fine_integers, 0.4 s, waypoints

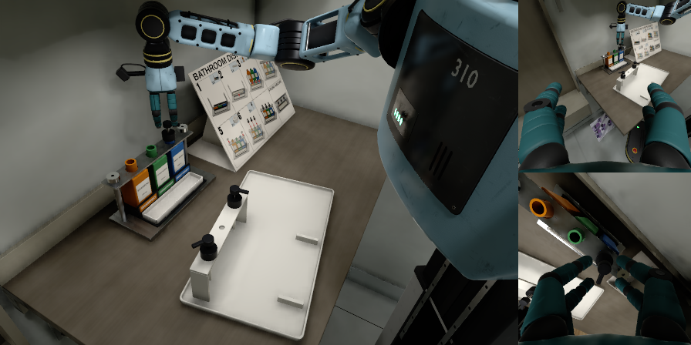R 487 -440 1066, 0 0 -100, 17 -99 0, 31, tips 19 -24 131, 19 24 131, -19 23 131, -19 -24 131. L 326 283 1238, 37 -85 -37, -93 -37 -8, 112, tips 19 66 131, 19 -66 131, -19 -66 131, -19 66 131. Base. Camera 337 321 1506, -9 -77 -63, -100 7 5
48665,-43976,106571,31266,2623,-11,3119,1864,-2370,13081,1857,2368,13114,-1857,2342,13095,-1857,-2369,13117,32579,28332,123754,17952,-12837,12916,11170,1857,6610,13104,1857,-6615,13101,-1857,-6615,13101,-1857,6613,13101,0,0,0

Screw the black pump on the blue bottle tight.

48624,-44026,107140,26906,16311,-77,3135,1865,-2377,13078,1857,2403,13107,-1857,2358,13089,-1857,-2385,13111,32595,28379,123745,17954,-12839,12917,11170,1857,6612,13103,1857,-6616,13100,-1857,-6616,13100,-1857,6616,13100,88,26,0
